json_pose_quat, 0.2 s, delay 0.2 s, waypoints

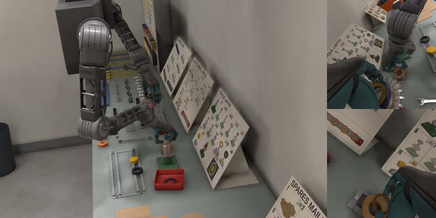R 296 2 33, 0 -1 -100, 100 5 0, 20, tips 17 22 106, 17 71 107, 6 44 66, -10 42 59. L 261 177 198, 1 -1 -100, -43 90 -1, 82, tips 15 2 125, 23 -95 125, 6 -96 126, -10 -43 56. Camera 85 -1766 1024, 11 90 -41, 98 -16 -9
{"right": {"position": [0.296, 0.002, 0.033], "rotation": [0.003, 0.690, 0.724, -0.001], "gripper": 0.020, "thumb": [0.017, 0.022, 0.106], "index": [0.017, 0.071, 0.107], "middle": [0.006, 0.044, 0.066], "ring": [-0.010, 0.042, 0.059]}, "left": {"position": [0.261, 0.177, 0.198], "rotation": [0.004, -0.220, 0.975, -0.004], "gripper": 0.082, "thumb": [0.015, 0.002, 0.125], "index": [0.023, -0.095, 0.125], "middle": [0.006, -0.096, 0.126], "ring": [-0.010, -0.043, 0.056]}}

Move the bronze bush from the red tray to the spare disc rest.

{"right": {"position": [0.295, 0.002, 0.012], "gripper": 0.017, "thumb": [0.017, 0.024, 0.106], "index": [0.017, 0.069, 0.106], "ring": [-0.010, 0.041, 0.059]}, "left": {"position": [0.261, 0.177, 0.199], "rotation": [0.004, -0.217, 0.976, -0.004], "gripper": 0.067, "thumb": [0.017, -0.047, 0.118], "index": [0.020, -0.067, 0.124], "middle": [0.007, -0.072, 0.123]}}
